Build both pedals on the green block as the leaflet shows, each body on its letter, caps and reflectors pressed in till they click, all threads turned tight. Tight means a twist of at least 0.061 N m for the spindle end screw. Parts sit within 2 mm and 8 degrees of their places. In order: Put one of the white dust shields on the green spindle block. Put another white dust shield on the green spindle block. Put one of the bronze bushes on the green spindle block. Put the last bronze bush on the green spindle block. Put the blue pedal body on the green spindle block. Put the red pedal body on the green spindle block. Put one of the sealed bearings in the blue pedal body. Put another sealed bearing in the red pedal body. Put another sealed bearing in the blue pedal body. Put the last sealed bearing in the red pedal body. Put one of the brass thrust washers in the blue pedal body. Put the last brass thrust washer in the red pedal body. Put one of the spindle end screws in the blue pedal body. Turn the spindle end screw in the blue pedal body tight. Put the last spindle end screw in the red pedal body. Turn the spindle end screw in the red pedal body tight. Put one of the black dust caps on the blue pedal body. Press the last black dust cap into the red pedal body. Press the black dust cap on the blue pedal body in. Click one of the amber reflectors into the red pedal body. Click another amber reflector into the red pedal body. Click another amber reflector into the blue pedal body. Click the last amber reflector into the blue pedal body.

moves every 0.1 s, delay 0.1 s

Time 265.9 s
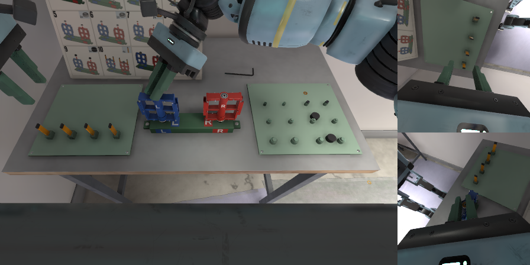C560 R474580318445570454435500576011e570540304 L419571315499600500500500400045e365529262 E500560

hold
hold
hold
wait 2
R500499500500500500510
R500499500500500500506
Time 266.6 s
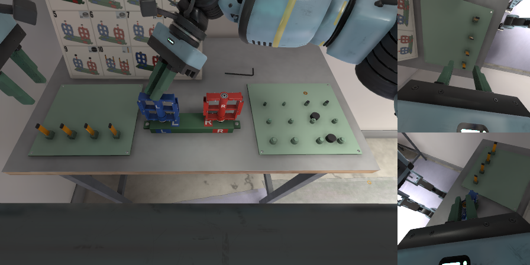C560 R474580318446570454435500576013e570540303 L419571315499600500500500400045e365529262 E500560

hold
hold
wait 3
R500497500
R501494501
R506490502501503498500
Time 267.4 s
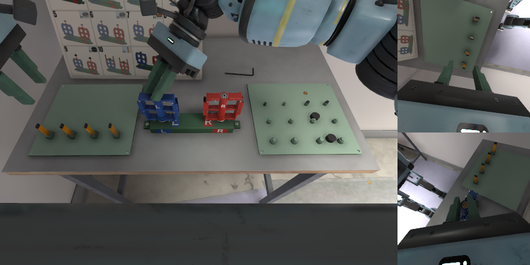C560 R474579318446570454435500576017e570540303 L419571315499600500500500400045e365529262 E500560

R514490504501507497500
R526493509502512495500
R537498513502516492500
R544500515503519491500
R547502515503521490500
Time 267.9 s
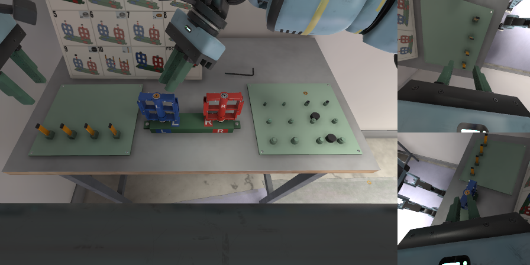C560 R484575322445576465449502586017e581534302 L419571315500600500500500400045e365529262 E500560

R549503516504522490500e540478483
R549503516504521490500
R549503515503521490500
R549505515502521490500
R548509515500521490500
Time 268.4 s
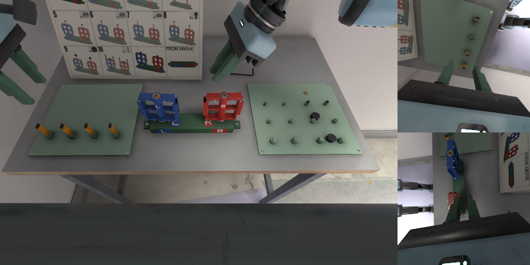C560 R511577331451587492487502599017e602524292 L419571315500600500500500400045e365529262 E500560

R547514514498521490500e519490485
R547517513496522490500
R547519512495522490500
R547521512495521490500
R546520512495521490500
